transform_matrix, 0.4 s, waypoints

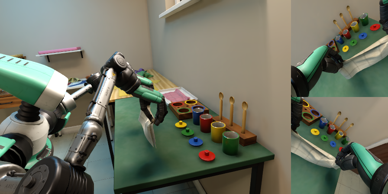R 604 -98 927, 0 0 -100, 100 1 0, 0, tips 18 42 123, 22 55 125, 4 56 125, -13 50 122, -28 52 110. L 608 91 925, 1 -1 -100, -100 0 -1, 0, tips 16 -43 123, 22 -55 125, 4 -53 124, -13 -51 122, -28 -52 109. Base. Camera 520 -627 1189, 11 94 -31, 98 -15 -11
right matrix: -0.013 1.000 0.002 0.604 1.000 0.013 0.004 -0.098 0.004 0.002 -1.000 0.927; gripper: 0.000; thumb: 0.018 0.042 0.123; index: 0.022 0.055 0.125; middle: 0.004 0.056 0.125; ring: -0.013 0.050 0.122; little: -0.028 0.052 0.110
left matrix: -0.001 -1.000 0.014 0.608 -1.000 0.001 -0.005 0.091 0.005 -0.014 -1.000 0.925; gripper: 0.000; thumb: 0.016 -0.043 0.123; index: 0.022 -0.055 0.125; middle: 0.004 -0.053 0.124; ring: -0.013 -0.051 0.122; little: -0.028 -0.052 0.109
base: 0.000 0.000 0.000

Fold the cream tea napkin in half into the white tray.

right matrix: -0.013 1.000 0.000 0.598 1.000 0.013 0.004 -0.056 0.004 0.000 -1.000 0.931; thumb: 0.018 0.056 0.117; index: 0.020 0.046 0.122; middle: 0.004 0.051 0.123; ring: -0.013 0.051 0.121; little: -0.028 0.053 0.110
left matrix: -0.002 -1.000 0.010 0.603 -1.000 0.002 -0.005 0.133 0.005 -0.010 -1.000 0.929; thumb: 0.017 -0.056 0.117; index: 0.020 -0.045 0.121; middle: 0.004 -0.051 0.123; little: -0.028 -0.053 0.109
